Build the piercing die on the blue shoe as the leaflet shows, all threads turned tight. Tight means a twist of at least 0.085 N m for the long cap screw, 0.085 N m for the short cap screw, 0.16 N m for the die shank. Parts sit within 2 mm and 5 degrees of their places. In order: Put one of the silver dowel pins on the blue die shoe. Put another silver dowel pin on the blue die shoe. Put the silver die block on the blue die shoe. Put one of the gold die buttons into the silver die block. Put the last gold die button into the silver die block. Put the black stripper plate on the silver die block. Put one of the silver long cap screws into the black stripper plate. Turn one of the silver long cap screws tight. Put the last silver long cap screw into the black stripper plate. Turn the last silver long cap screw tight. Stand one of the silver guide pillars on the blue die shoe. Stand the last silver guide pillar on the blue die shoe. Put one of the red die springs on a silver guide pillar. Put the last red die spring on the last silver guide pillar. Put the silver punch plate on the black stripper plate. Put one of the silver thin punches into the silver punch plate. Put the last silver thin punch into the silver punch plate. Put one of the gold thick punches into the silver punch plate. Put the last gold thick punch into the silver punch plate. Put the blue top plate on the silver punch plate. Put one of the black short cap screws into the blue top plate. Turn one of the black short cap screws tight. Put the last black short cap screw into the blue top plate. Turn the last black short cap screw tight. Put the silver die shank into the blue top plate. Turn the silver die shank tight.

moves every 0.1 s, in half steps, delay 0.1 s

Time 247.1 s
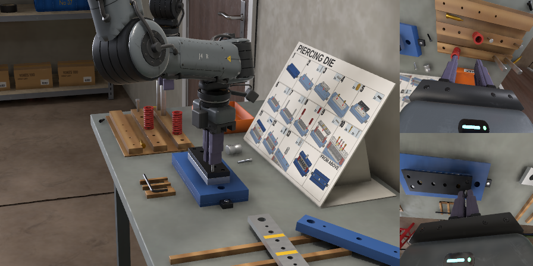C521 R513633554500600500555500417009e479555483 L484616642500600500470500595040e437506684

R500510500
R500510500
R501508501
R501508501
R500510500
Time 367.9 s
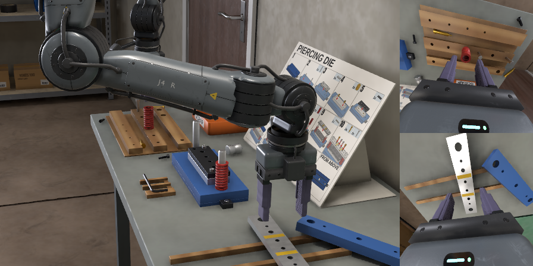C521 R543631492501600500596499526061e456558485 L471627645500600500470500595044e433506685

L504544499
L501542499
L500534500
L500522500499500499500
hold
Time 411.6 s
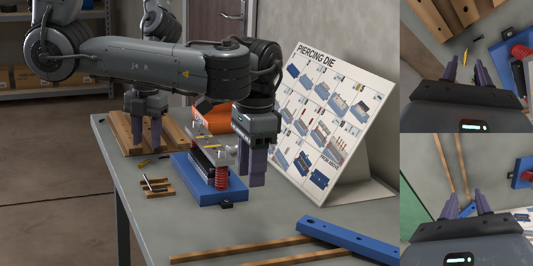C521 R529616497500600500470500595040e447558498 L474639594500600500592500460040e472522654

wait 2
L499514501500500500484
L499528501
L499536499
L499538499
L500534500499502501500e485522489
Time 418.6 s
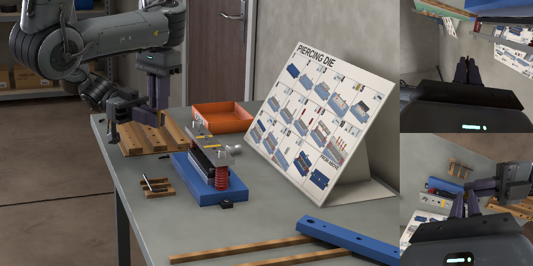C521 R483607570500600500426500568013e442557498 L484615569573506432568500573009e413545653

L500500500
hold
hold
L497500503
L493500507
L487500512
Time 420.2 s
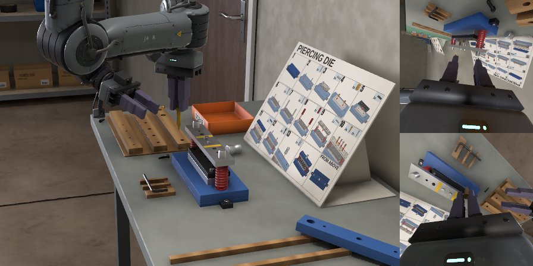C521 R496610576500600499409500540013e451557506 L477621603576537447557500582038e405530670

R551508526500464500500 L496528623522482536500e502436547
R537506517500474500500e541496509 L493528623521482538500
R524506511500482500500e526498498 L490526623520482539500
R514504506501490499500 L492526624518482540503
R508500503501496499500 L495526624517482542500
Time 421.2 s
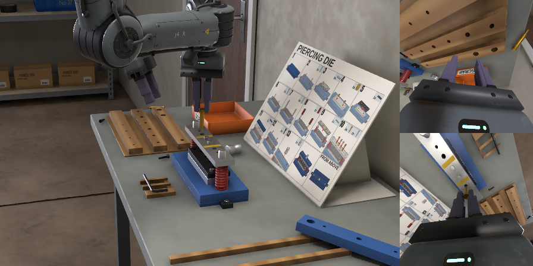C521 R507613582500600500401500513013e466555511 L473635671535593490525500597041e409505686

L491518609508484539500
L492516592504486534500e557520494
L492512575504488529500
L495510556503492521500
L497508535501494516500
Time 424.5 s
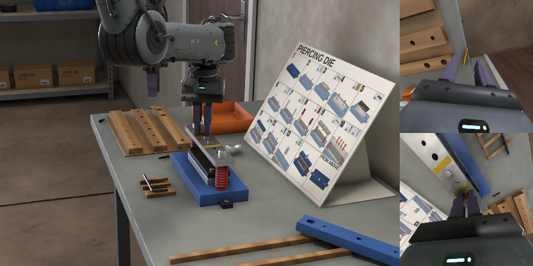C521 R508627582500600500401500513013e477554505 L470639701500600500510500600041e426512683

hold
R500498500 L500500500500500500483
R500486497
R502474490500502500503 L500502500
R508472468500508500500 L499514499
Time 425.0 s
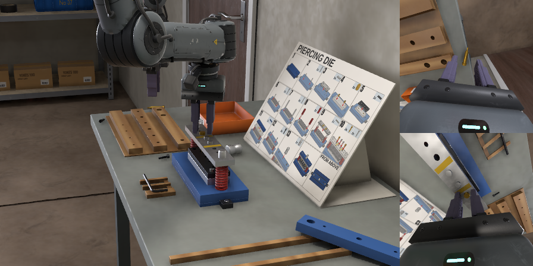C521 R508625581500600500401500513026e477555505 L470639701500600500510500600038e426512683

R515476440500516500500 L499526499500502500500
R522480412499522501500 L499536499
R526482401499524501500 L499538499500502500500
R527482396499524499500 L500534500
R527480394499526499503 L500528500
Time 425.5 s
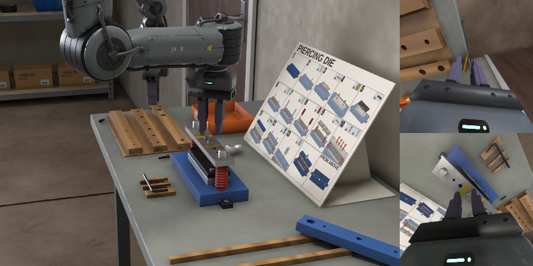C521 R513618561499600500405499530026e462558499 L470647700500600500511500599024e430517680

R526480392500526500500 L500520500
R526480395500526500500 L500514500
R527480394499526499500e457494521
R524482402497524500500e467494520
R514490441499514501500e478498496
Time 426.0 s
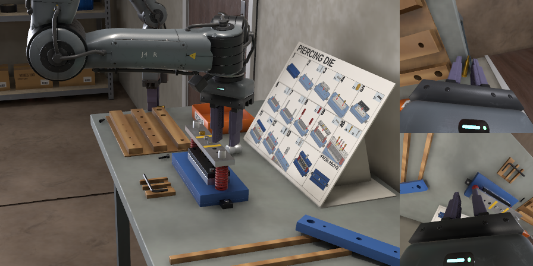C521 R520613531500600500415500553029e446557499 L470652700500600500511500599024e433521677

R507496480e486500472
Re493502463
Re493500466
Re493500469
hold
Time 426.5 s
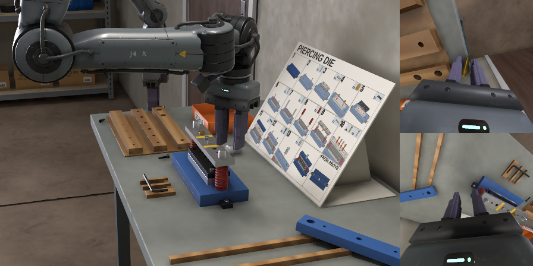C521 R521612527499600500417500556029e442557494 L470651700500600500511500599024e433521677

Re496500471
hold
R504496480499506499500e492498480 L500500500500500500476
R514490450500514497500e483496494
R516488431501516499500e481496509
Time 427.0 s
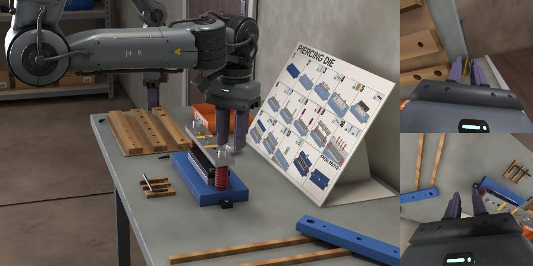C521 R522611524500600499419500559029e441557488 L470651701500600500511500599024e433521677

R514488436500516500500
R512492454500512500500
R508494468500508500500
R505496482
hold
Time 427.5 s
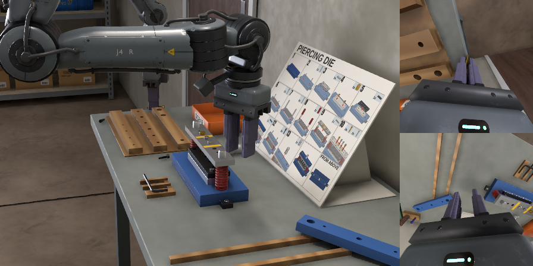C521 R525609510500600500426500567029e437556492 L470652700500600500511500599009e433521677

hold
hold
hold
hold
L500482500
L502464496499500499500
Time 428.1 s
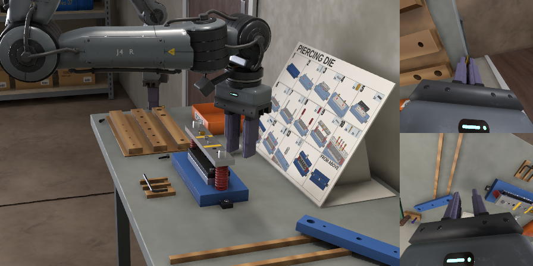C521 R525609510500600500426500567029e437556492 L470652700500600500511500599009e433521677

L502454482499504493500
L505456455498508486500
L511466420495510474500
L516476393492514464500e440464517
L518480380490516460500
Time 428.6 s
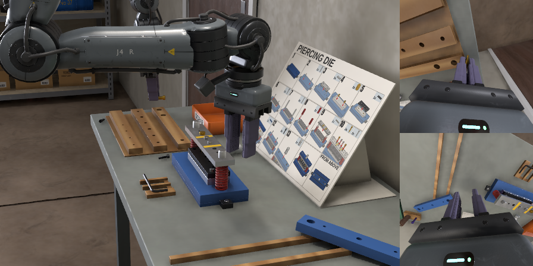C521 R525609510500600500426500567029e437556492 L472641691511599498516500599009e420511684

L518478380490516460500
L518478380490516460500
L517478379488518460500
L517478379486518461500
R499500501 L517476379486516461500
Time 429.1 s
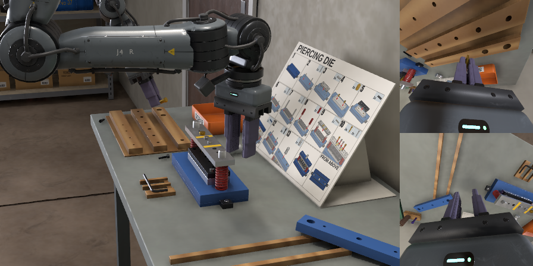C521 R525609510500600500426500567029e437556492 L476635658544588485531500595009e409508684

R489498515 L517476379485516460500e494536481
R477496532 L514476379483516461500
R464496552 L514474379483516464500
R452494569 L512474377483518464500
R443492582 L512472380480518464500
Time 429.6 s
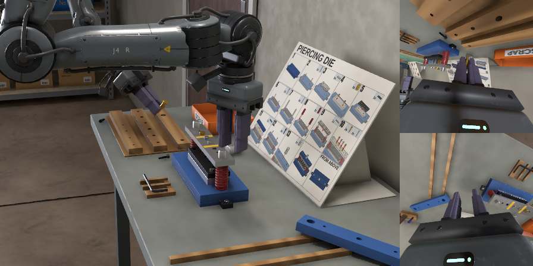C521 R520608517500600500426500567029e435556489 L480628625568564465546500589009e407518679

R437490591 L512472380479516465500
R435490598 L509472380477516466500e513558452
R435490598 L509472380477516466500e519558447
R435490598 L509474391479516471500
R434492596 L504478401480514475500
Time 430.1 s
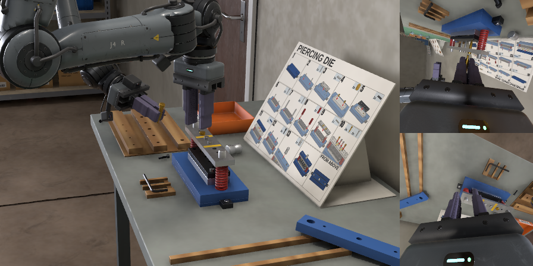C521 R501605544500600500426501567029e440556480 L483620588576528442561500580009e410537663

R437492591 L505480420483510478500
R444492581 L506484435485510484500
R455492569 L502488455491508490500
R465494557 L503492473493504493500
R476496539 L499498487
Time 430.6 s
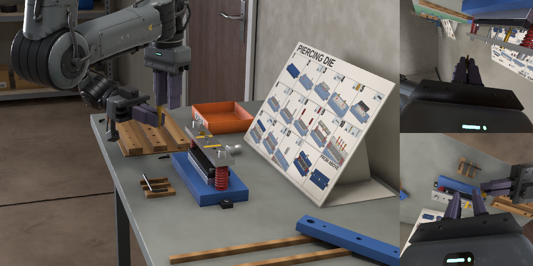C521 R487604564500600500426501567029e448558484 L484615571574508433567500574009e412544654

R483496523
R492498512 L500500500
R498500504
hold
hold
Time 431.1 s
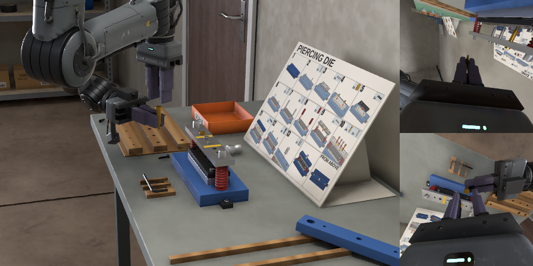C521 R484603570500600500426500567029e450558487 L484615569573506432568500574009e412545653

hold
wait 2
R497512500
R496522498
R497522497
R499516499
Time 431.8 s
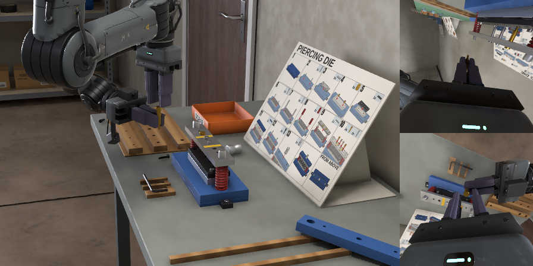C521 R483606570500600500426500567029e450558487 L484615569573506432568500574009e412545653

R499508501
hold
hold
R501500499500500500472
hold
hold
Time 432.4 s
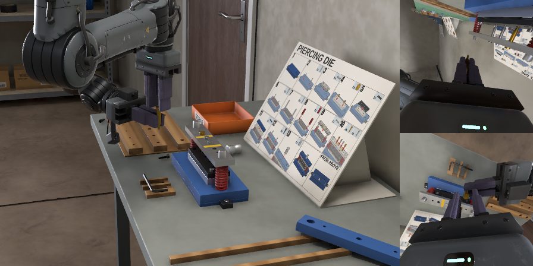C521 R483608570500600500426500567029e450558486 L484615569573506432568500574009e412545653

hold
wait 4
L500500500500500500514
hold
hold
hold
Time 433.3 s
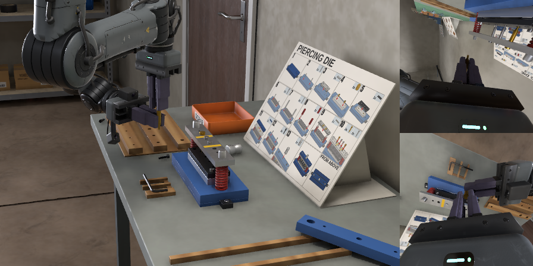C521 R483608570500600500426500567013e450558486 L484615569573506432568501574009e412545653

hold
hold
L497500503
L493498507
L487498512
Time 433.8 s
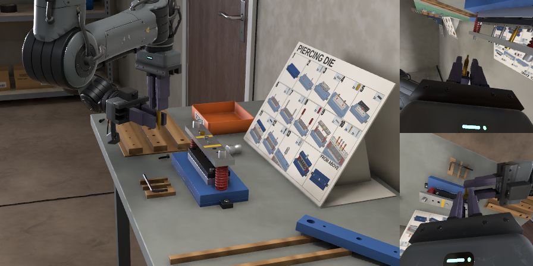C521 R483608570500600500426500567013e450558486 L484615569573506432568500574023e412545653

L481498518
L475498523
L469498528
R509500498500494500500 L477500537507494507509
R527500491500484500500 L496504552518482519500e485466540
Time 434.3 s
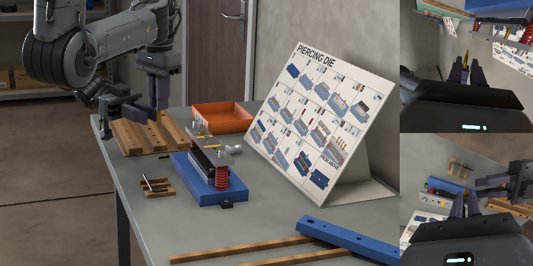C521 R483608570500600500426500567013e450558486 L478614575573506432568500574023e409542656

R553500484500472500500 L515506570525470534514
R578502475500458500500 L520506587529462544500
R590502471500450500500 L517508596529458552508
R598502470499446499500 L513508600527458559500
R589504473499452499500 L513506600521456562500
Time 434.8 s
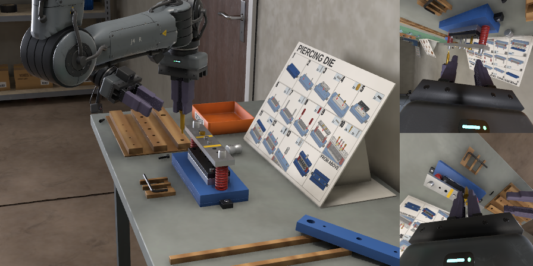C521 R499608565499600500409499542013e449558491 L481616595580545460544501590040e403530669

R567510479500464500500 L511506601517456563500
R540514488500478500500 L506506589513460559500e528458537
R517514495 L504502572506468548500e537464531
R506514497500498497500 L503502560502472541500e536472524
R500514497 L500502557501474540500e536482516
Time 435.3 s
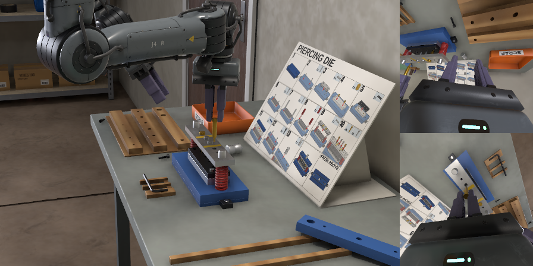C521 R514611560499600500401500514013e454558496 L483617619552585495508501600040e408518679

R499508499500500500500 L502502555498474540500e549488512
L503502557498474540500e558496507
L502500555495474539500e558506498
L499500550494476538500
R500500500 L497500544493478534500
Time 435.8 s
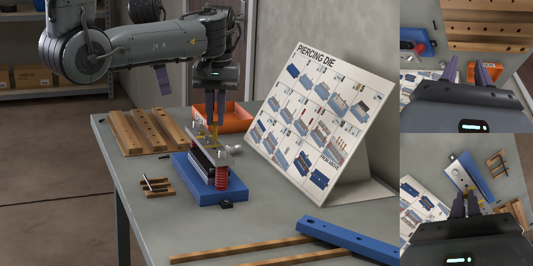C521 R514613560500600500401500514013e454558495 L484617634520598503483501599040e420515682

L499500531493482525500
L499500517495488518500
L498500507
hold
hold
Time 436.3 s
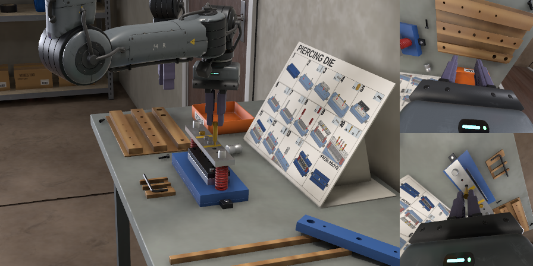C521 R514613560500600500401500514013e454558495 L484616642501600500470500595040e427516681

hold
R500506500
R501512501
R501510501
R500508500
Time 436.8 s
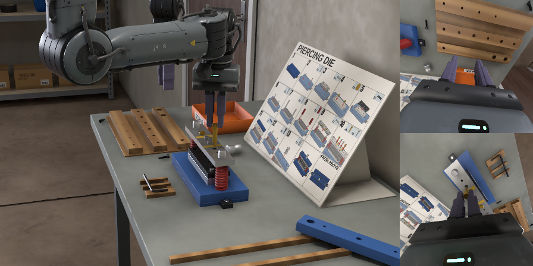C521 R514614560500600500401500514013e455558494 L483616642500600500470500595040e427516681

R499506501
R500504500
R500502500
hold
hold
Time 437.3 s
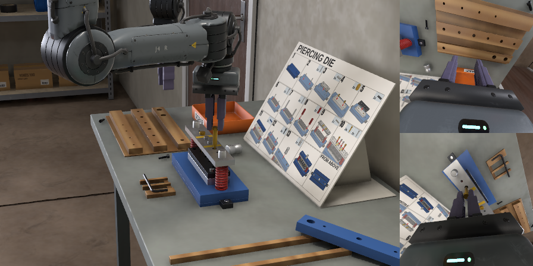C521 R514616560500600500401500514013e456558494 L483616642500600500470500595040e427516681

hold
R500514500
R500528500
R501536499
R501538499
R500532500
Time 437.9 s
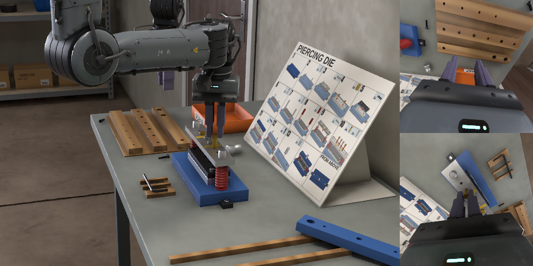C521 R514622560500600500401500514013e459558491 L483616642500600500470500595040e427516681

R500524500
R500516500
R500508500
R500504500
R500502500
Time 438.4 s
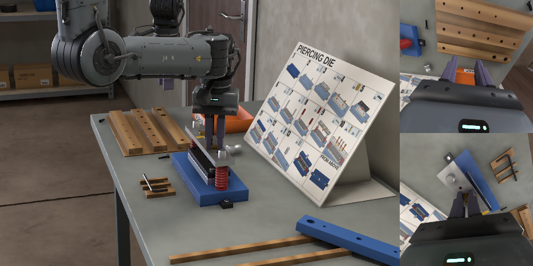C521 R514627560500600500401500514013e461558490 L483616642500600500470500595040e427516681

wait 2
R497502500
R493502501 B503499500
R486502499 B506498500
R480502499 L503500500 B509498500
R475502499 B511497500
R472502499 B513497500
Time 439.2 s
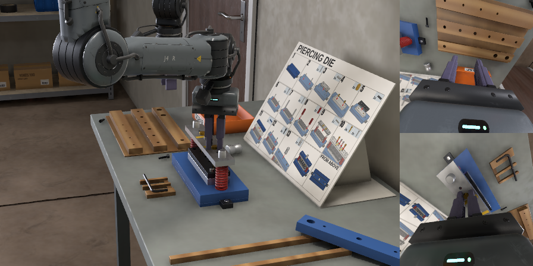C521 R514627560500600500401500514013e462558489 L486616642500600500470500595040e430516681

R472502499 B513497500
R472502499 B513497500
R475502499 B512497500
R479502500 B510497500
R484502501 B507498500
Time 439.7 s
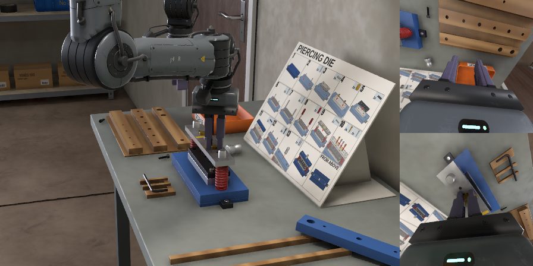C521 R514627560500600500401500513013e467558486 L494616642500600500470500595040e438516681

R490502501 B504499500
hold
hold
R499500501500500500510
hold
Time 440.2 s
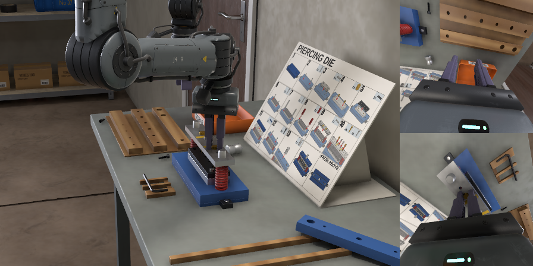C521 R514627560500600500401500514013e468558485 L495616642500600500470500595040e439516681

hold
hold
hold
R501488499 L498500504
R501470499500500500516 L495500513
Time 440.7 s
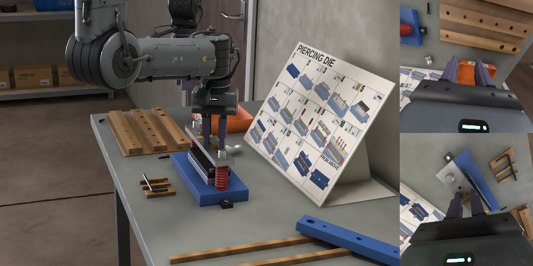C521 R514626560500600500401500514023e468558485 L495616643500600500470500595040e439516681

R510462491500508500500 L495500515
R524464478500520500512 L497500511
R547480457499540499500 L500500506
R569498437496558498511
R580508424496566498500 L500500500
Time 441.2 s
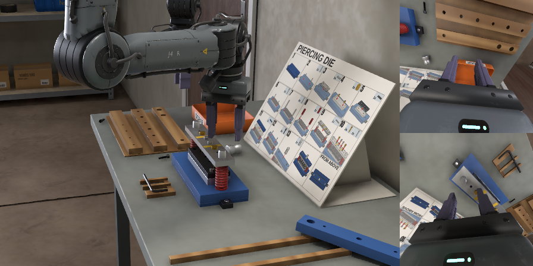C521 R522619553501600499406501535056e463558486 L494616645500600500470500595040e438515682

R584512423496568498500
R584512423496568498500
R583512424496568498500
R583510424494570500500
R583510424494570500503
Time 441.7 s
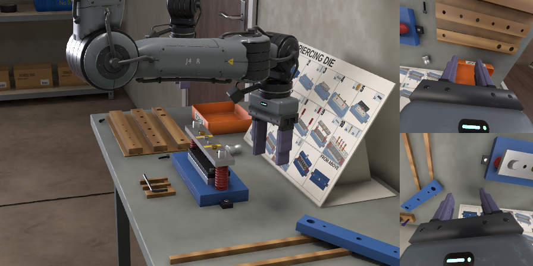C521 R546622529498600495453504588060e469558488 L494616645500600500470500595040e438515682

R584510426494568500500
R583512424496568501500
R583510424496568501500
R583510424496568501500
R577510430496564501500
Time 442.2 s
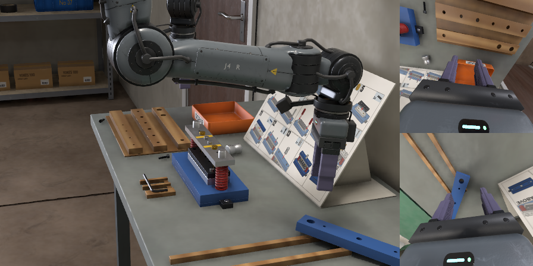C521 R567625510493600494510507599063e481557491 L494616645500600500470500595040e438515682

R569508437499558501500
R553512451499544501500
R535518468497530500500
R518522484499516499500
R507522493500506500500
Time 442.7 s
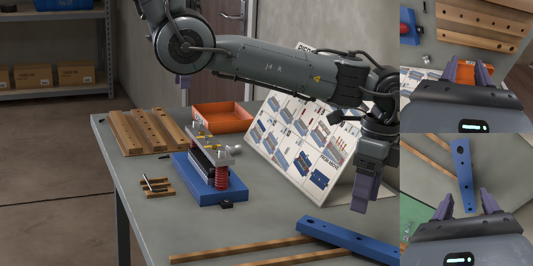C521 R581629497490599496551509586063e499553492 L494616645500600500470500595040e438515682

R501516499
hold
hold
hold
hold
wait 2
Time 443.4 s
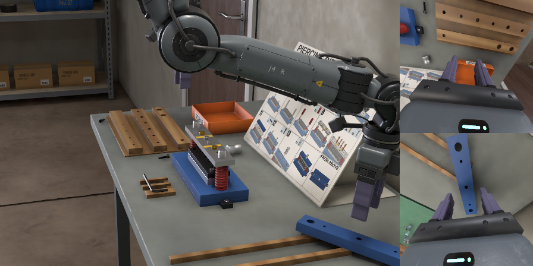C521 R582632496489599496552509585063e500552493 L494616645500600500470500595040e438515682

R499518499
R497536497
R496548496
R497552497
R497548497
